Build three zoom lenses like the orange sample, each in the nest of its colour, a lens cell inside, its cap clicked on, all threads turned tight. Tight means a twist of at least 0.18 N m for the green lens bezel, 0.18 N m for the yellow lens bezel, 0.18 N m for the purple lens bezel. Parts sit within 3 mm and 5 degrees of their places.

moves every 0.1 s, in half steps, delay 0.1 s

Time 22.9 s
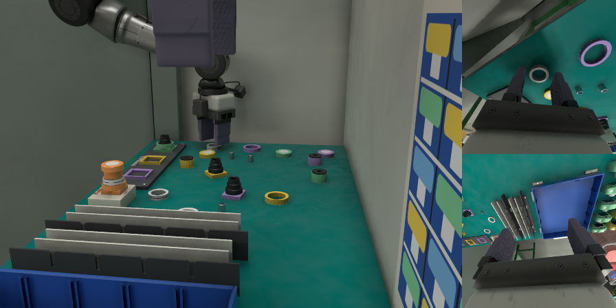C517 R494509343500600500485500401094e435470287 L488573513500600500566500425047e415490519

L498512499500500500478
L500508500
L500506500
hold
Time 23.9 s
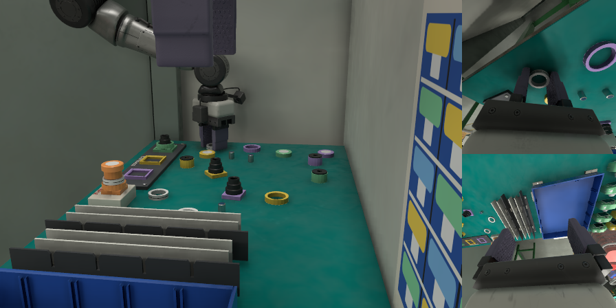C517 R494509343500600500485500401094e435470287 L488576513500600500566500425033e416491518

L485472494
L461460489e455478522
L439458484
L420458476
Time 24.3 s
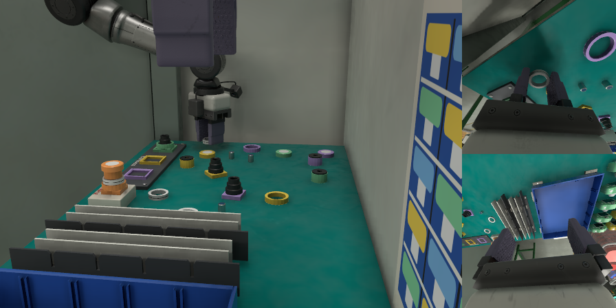C517 R494509343500600500485500401094e435470287 L484571512500600500566500425033e411489520

L413462472
L417472473
L429484476
L452502484
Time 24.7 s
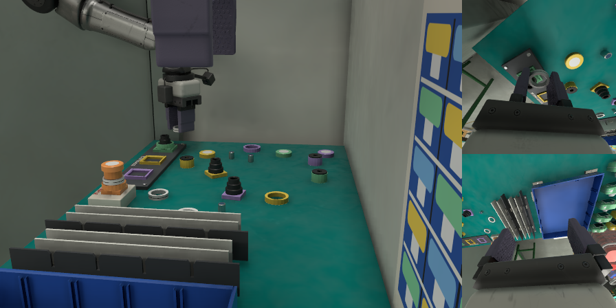C517 R494509343500600500485500401094e435470287 L467563507500600500566500425033e395482522

L473514491
L490512497
hold
hold
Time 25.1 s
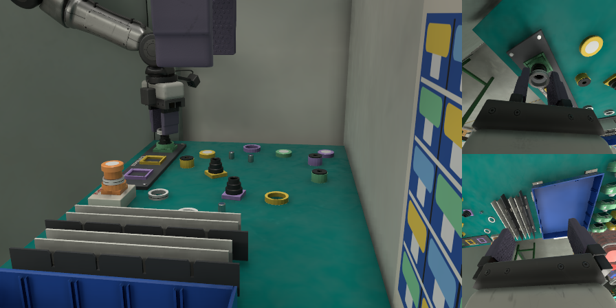C517 R494509343500600500485500401094e435470287 L460564505500600500566500425033e389481521

L500500500
hold
L500504500
L500508500
L500510500
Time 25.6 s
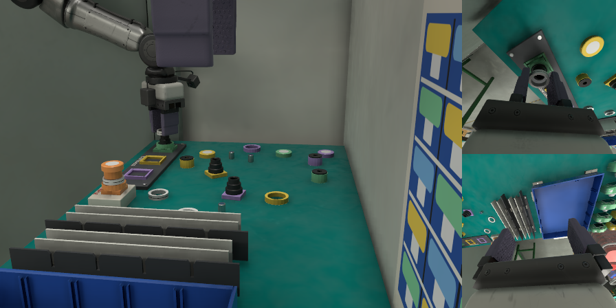C517 R494509343500600500485500401094e435470287 L460565505500600500566500425033e389481521

L500512500
L500512500
L501510498
L500510500
